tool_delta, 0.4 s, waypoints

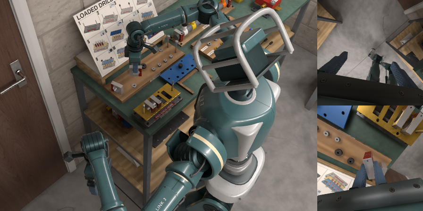R -55 1135 1082, 0 100 1, -1 1 -100, 19. L -154 1101 544, 0 100 0, 19 0 98, 110. Base. Camera 1286, 3 79 61, 100 -4 0

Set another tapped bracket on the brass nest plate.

R581562503499500551490 L500500500500500500500 B500500500
